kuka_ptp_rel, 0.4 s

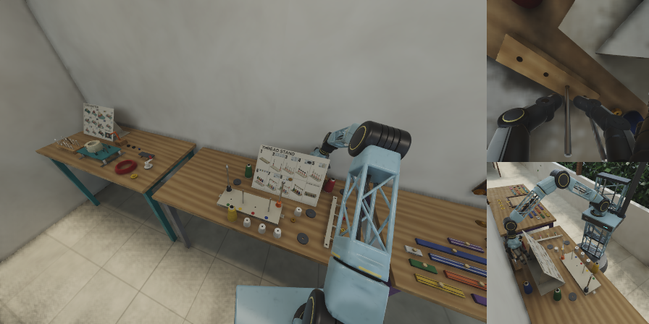R joints 26 55 11 71 4 45 -127, 905 -242 60, 23 14 -96, -26 96 8, 16, tips 0 -21 176, 30 125 157, 0 19 178, -30 125 157. Torso joints 488. Base. Camera 26 206 828, 77 3 -64, 3 -100 0

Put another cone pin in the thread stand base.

PTP_REL {A1 -0.02, A2 0.09, A3 -0.01, A4 -0.13, A5 -0.01, A6 0.05, A7 0.01}
GRIP(7.7)
SET_thumb({thumb_x 0.0, thumb_y 5.5, thumb_z -0.2})
SET_middle({middle_x 0.0, middle_y -3.9, middle_z -0.1})
